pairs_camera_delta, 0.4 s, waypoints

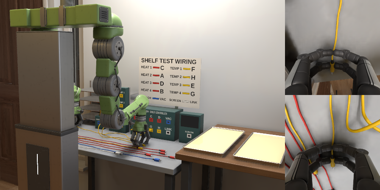R -13 293 1827, -2 99 15, 67 -10 74, 0, tips 19 -7 130, 18 7 130, -18 11 129, -18 -11 130. L -478 226 2249, -1 99 15, -66 10 -75, 0, tips 18 7 130, 18 -6 130, -18 -11 129, -18 11 129. Base. Camera 1351, 1 -99 -14

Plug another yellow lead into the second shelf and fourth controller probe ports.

R: position x=-6 y=-26 z=-3 rotation rx=-0.4 ry=-15.8 rz=-3.5 thumb thumb_x=+0 thumb_y=+9 thumb_z=-6 index index_x=+0 index_y=-14 index_z=-9 middle middle_x=+0 middle_y=-13 middle_z=-7 ring ring_x=+0 ring_y=+13 ring_z=-7 | L: position x=-10 y=-32 z=-58 rotation rx=+0.9 ry=+14.2 rz=+2.6 thumb thumb_x=+0 thumb_y=-9 thumb_z=-6 index index_x=+0 index_y=+14 index_z=-9 middle middle_x=+0 middle_y=+13 middle_z=-7 ring ring_x=+0 ring_y=-12 ring_z=-7 | base forward=+0 left=+0 turn_left=+0.0
